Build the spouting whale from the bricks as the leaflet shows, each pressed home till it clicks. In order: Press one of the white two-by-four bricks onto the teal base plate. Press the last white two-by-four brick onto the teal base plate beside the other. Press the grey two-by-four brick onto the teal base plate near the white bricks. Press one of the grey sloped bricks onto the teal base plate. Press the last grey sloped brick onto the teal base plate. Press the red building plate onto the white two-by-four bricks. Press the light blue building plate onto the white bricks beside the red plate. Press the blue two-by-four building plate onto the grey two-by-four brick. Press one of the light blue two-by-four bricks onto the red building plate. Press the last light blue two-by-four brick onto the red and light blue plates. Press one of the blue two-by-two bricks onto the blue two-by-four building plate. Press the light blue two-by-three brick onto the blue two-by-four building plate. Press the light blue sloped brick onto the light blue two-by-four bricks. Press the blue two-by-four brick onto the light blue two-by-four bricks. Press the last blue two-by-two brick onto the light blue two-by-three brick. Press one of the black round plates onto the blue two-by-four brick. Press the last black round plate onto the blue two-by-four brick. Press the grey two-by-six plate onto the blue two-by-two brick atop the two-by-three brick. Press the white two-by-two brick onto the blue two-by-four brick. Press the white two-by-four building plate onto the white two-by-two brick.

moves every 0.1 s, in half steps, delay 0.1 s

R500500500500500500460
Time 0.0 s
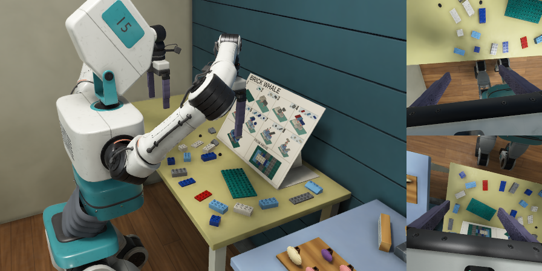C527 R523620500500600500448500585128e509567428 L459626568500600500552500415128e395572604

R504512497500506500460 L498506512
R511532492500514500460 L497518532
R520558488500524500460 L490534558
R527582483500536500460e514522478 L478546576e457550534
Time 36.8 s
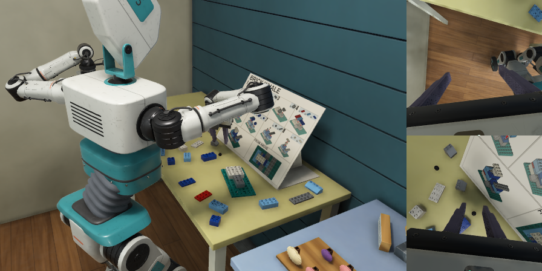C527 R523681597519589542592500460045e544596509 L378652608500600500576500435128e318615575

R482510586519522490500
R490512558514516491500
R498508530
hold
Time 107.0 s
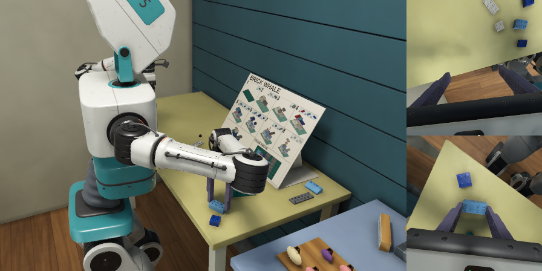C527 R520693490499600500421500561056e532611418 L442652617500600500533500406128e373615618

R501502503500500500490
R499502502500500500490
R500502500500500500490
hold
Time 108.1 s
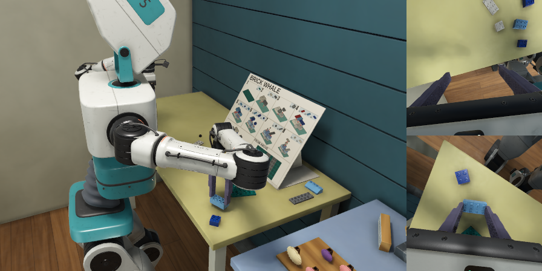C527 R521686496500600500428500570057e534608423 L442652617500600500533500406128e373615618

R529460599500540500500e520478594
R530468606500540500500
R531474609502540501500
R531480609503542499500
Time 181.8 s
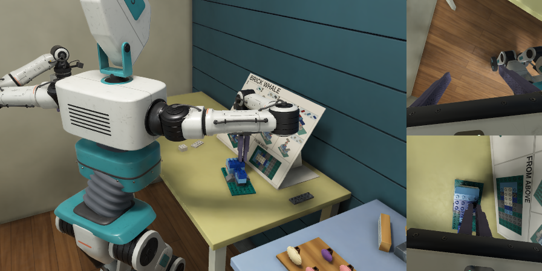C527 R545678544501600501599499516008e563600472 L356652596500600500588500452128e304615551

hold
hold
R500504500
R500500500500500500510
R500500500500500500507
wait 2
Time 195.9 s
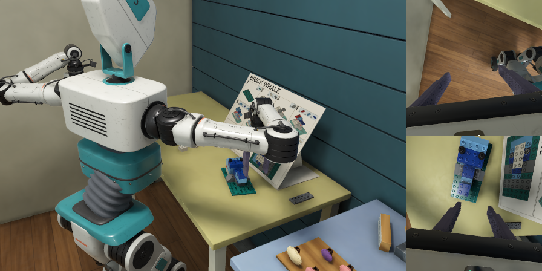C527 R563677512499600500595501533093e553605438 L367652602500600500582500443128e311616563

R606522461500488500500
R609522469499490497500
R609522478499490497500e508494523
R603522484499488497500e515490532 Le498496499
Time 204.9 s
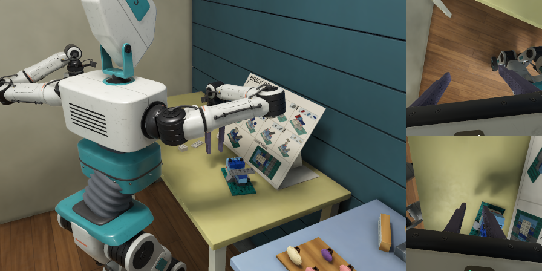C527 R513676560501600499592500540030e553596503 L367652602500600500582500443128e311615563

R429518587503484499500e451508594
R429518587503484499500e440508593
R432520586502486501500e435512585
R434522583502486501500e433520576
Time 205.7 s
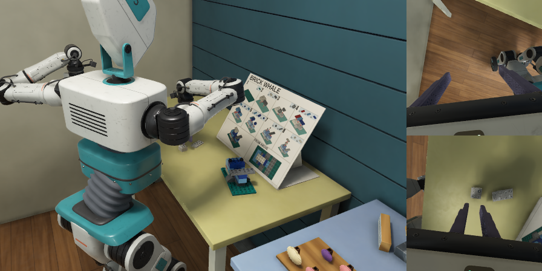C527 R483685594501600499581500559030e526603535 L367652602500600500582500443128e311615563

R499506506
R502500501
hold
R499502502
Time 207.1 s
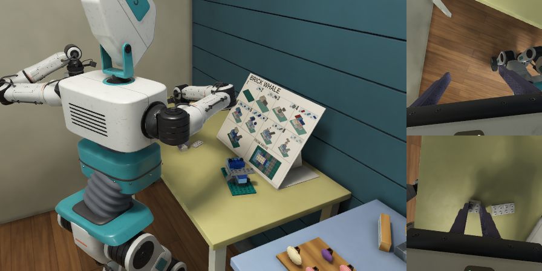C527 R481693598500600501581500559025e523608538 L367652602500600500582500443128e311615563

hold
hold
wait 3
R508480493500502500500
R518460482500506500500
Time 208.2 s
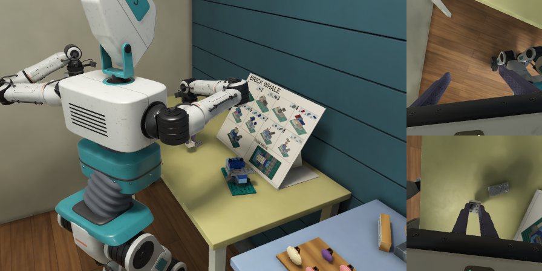C527 R494680586500600502587499550025e538599526 L367652602500600500582500443128e311615563

R578462421497516501500
R580466420498518499500
R582470421498518499500e552478405
R582472421497516501500e545482402
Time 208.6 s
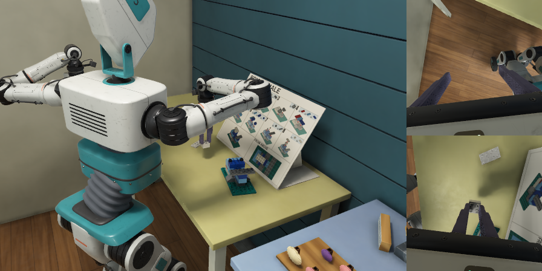C527 R514671567500600502593499537025e552594506 L367652602500600500582500443128e311615563

R582474421497516501500e538490398 Le501504503
R583480419498516499500e530496396
R580486420498516499500
R576494425498516499500
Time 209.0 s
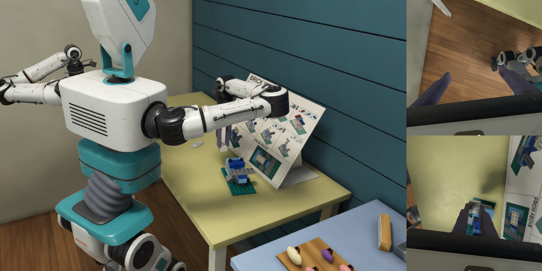C527 R530667552500600502596500527025e559593482 L367652602500600500582500443128e311615563

R557512444498512499500
R536522465498508499500
R517518484498504499500
hold
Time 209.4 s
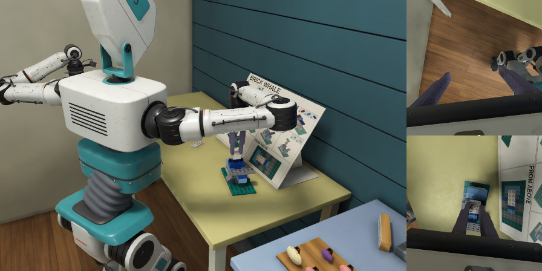C527 R539671543500600501598500520025e560596471 L367652602500600500582500443128e311615563

hold
R500500500
R501500498
R504502488500502500500
R507502479498504499500
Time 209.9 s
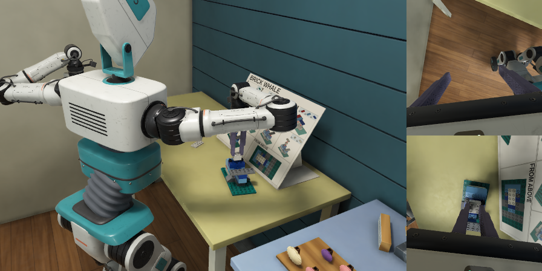C527 R539671542500600501598500519025e560597470 L367652602500600500582500443128e311615563

R504504484
R501506494
R500512500
R501514503
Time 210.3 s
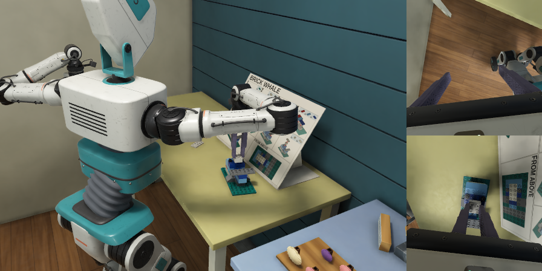C527 R540672540501600500598499518025e560597468 L367652602500600500582500443128e311615563

R500510509
R497504514
R496500516
R498500512
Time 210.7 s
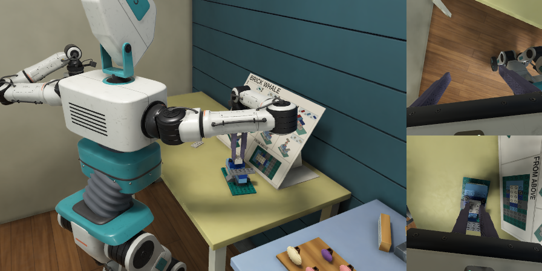C527 R540674542501600500598499518025e560597471 L367652602500600500582500443128e311615563

R499502506
R499504502
R499504497
R500502496
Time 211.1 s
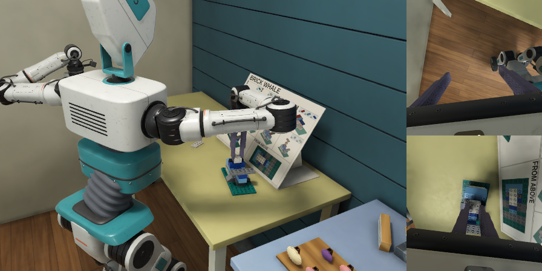C527 R539674543501600500598499518025e560598472 L367652602500600500582500443128e311615563

R500502500
R500502504
R500504504
R500506500
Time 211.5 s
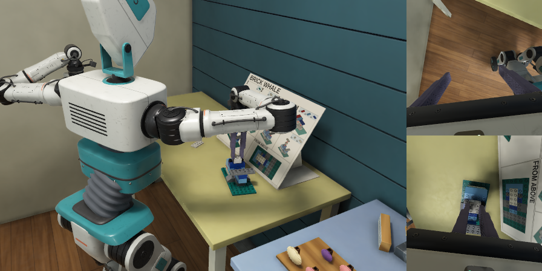C527 R539674544501600500598499518025e560598472 L367652602500600500582500443128e311615563

R501512498
R501518498
R501518498
R501522498
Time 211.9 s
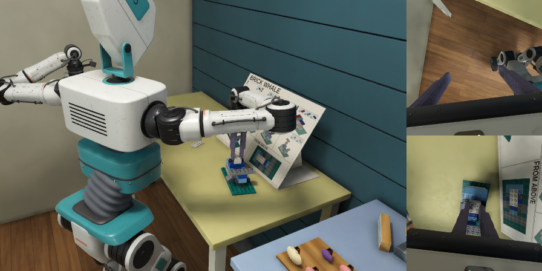C527 R539675544501600500598499518025e560598472 L367652602500600500582500443128e311615563

hold
hold
R501510498
R501502498499500502510e499494497
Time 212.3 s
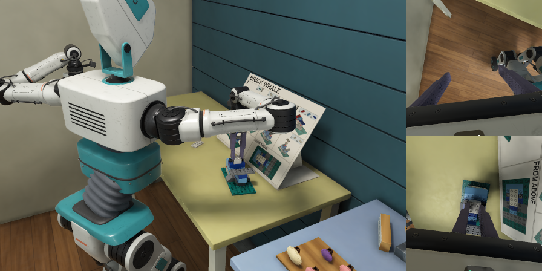C527 R539675544501600500598499518025e560598472 L367653602500600500582500443128e311615563

R501500498499500502506
hold
hold
R499496502
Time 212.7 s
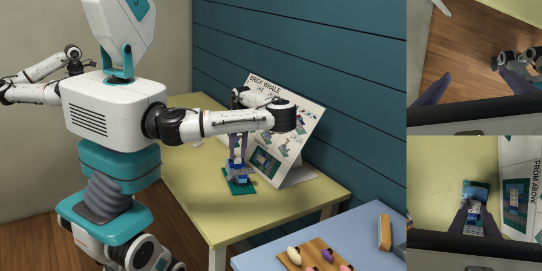C527 R539675543500600500598500518031e560597472 L367652602500600500582500443128e311616564

R493480512500496500500
R482468529500488500500
R465478563500478500500
R449494593500472500531
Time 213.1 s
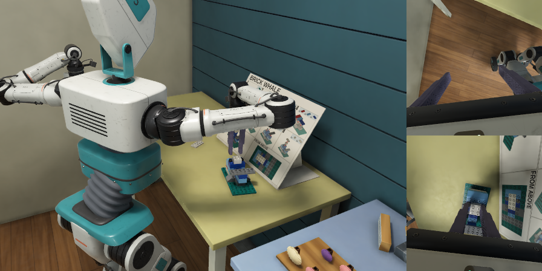C527 R534670553500600500595500530031e559595480 L367652602500600500582500443128e311616564

R441508604500468500500
R439516608500466500500e464502619
R439522608503466499500e455506616
R440526606503466499500e447510605
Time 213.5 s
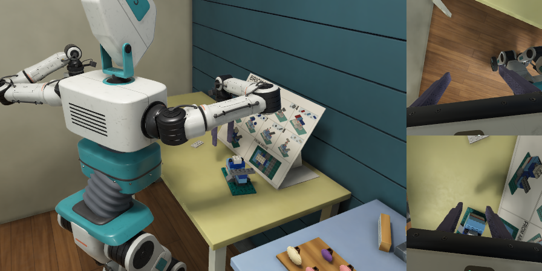C527 R522673574500600499586500550062e552595506 L367652602500600500582500443128e311615563

R441528607502466501500e438518601
R441528607502466501500e432530595
R442530605503466499500e421532590 Le502500501
R446536598503468499500e415534580
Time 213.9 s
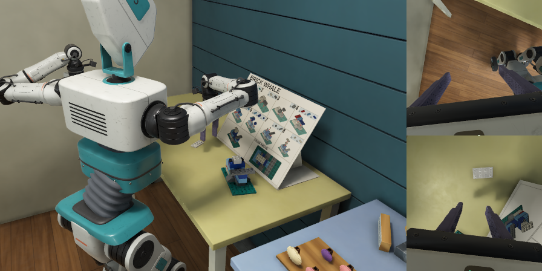C527 R508679597500600499570501571062e535601528 L367652602500600500582500443128e311615563

R459534578503474499500e424532562
R474528554503480499500e443522540
R488518527
hold
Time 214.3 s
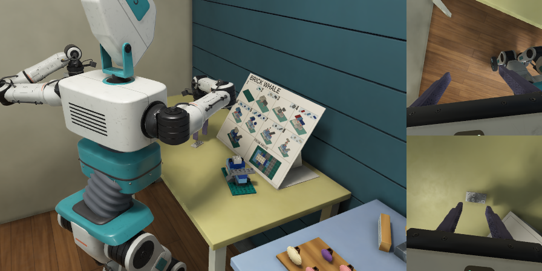C527 R501685609500600499559501581062e522606538 L367652602500600500582500443128e311616564

hold
hold
R495520506
R488540510
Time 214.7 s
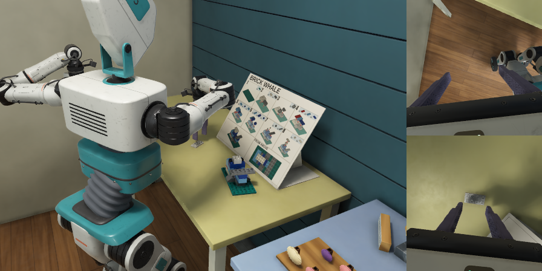C527 R501687610500600500559500581062e521607539 L367652602500600500582500443128e311616564

R488550510
R492546507503500499500
R496528503
hold
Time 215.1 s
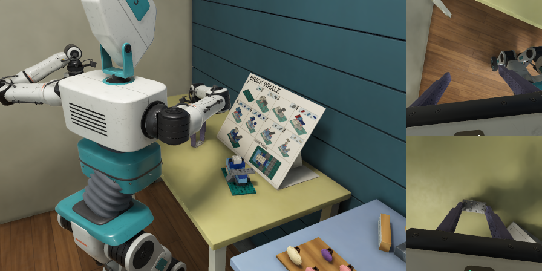C527 R498696611500600500559500581062e518612540 L367652602500600500582500443128e311616564

R500502500500500500460
R500502500500500500460
R500502500500500500460
hold
hold
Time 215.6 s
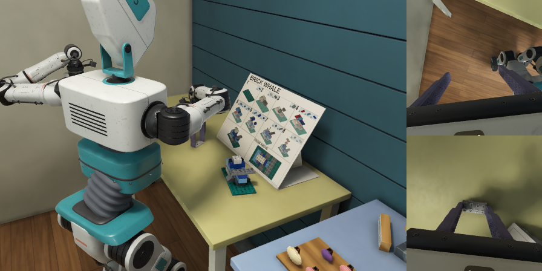C527 R498696611500600500559500581057e518612540 L367652602500600500582500443128e311616564

R502502501500500500490
R500502500500500500490
R500502500500500500490
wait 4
R505482491500496500500
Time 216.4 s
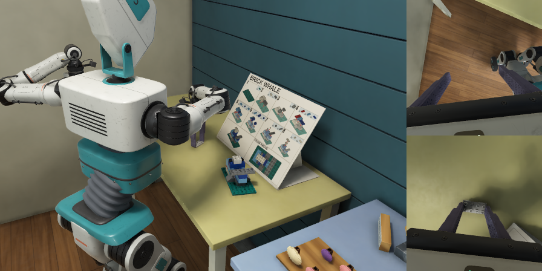C527 R498696611500600500559500581057e518612540 L367652602500600500582500443128e311616564

R513460480500490500500
R529446454500480500500
R542444429500472500500
R550448413499470502500
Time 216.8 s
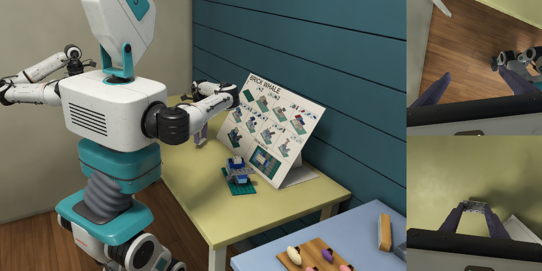C527 R504686602501600502547498588057e531605532 L367652602500600500582500443128e311616564

R554452406497470501500
R556456405497468501500
R557460404497468501500
R557464401497468501500
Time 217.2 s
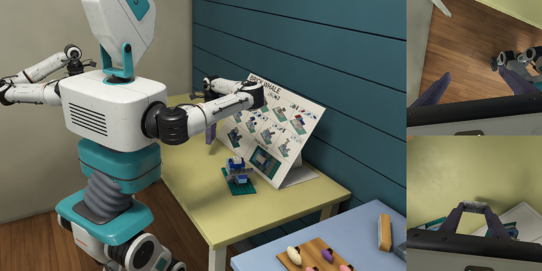C527 R517676581500600502525498597057e548598513 L367652602500600500582500443128e311616563

R557466401497468501500
R558468402498468499500
R558472402498468499500e531484394
R558480402497470501500
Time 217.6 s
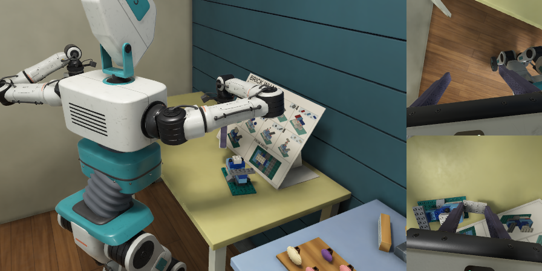C527 R531668557500600502498498600057e558595489 L367652602500600500582500443128e311616564

R556490407497470501500
R543508428498476499500
R527520453498484499500
R513516480496492498500
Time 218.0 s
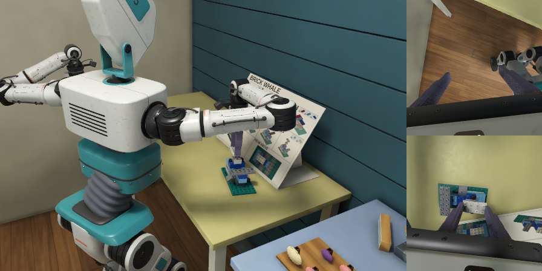C527 R539670544500600501483499599057e560598471 L367652602500600500582500443128e311616564

R505506496498496499500
hold
R500500500
R500500500
R502504501
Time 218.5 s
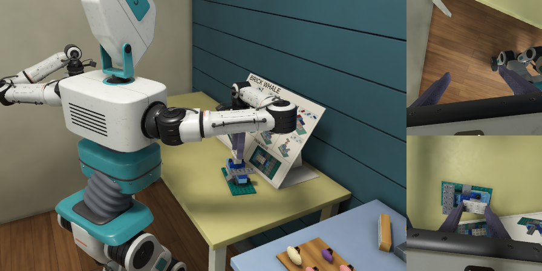C527 R539670543500600501482499598057e560598471 L367652602500600500582500443128e311616564

R504510502
R502512501
R500510500
R498506499500492500500
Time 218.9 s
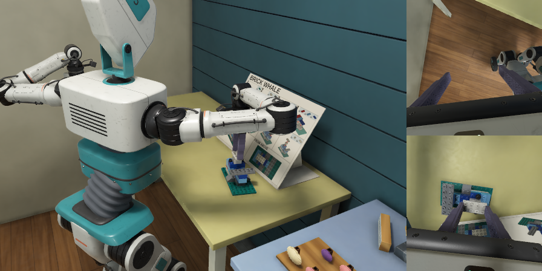C527 R540672544500600501482499598057e560599471 L367652602500600500582500443128e311616564

R497502496500490500500
R500502496500506500500
R505502498500520500500
R505502503500504500500
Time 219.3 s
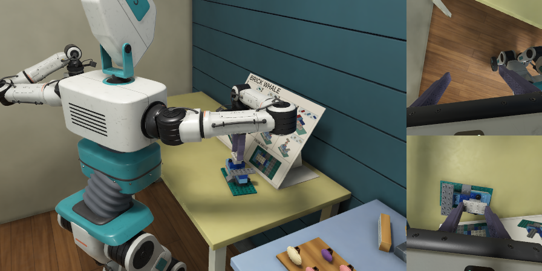C527 R540673543500600501482499598057e560599471 L367652602500600500582500443128e311616564

R501502507500484500500
R497502505500496500500
R495502502500516500500
R496504498500510500500
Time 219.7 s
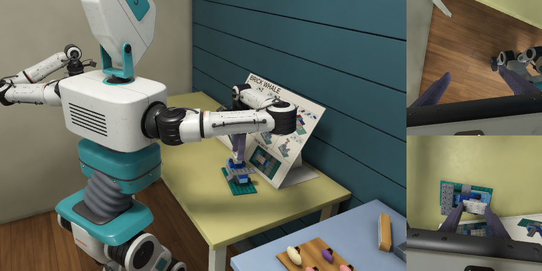C527 R540673544500600501482499598057e561599472 L367652602500600500582500443128e311616564

R501506498500494500500
R501512498
R501518498
R501520498
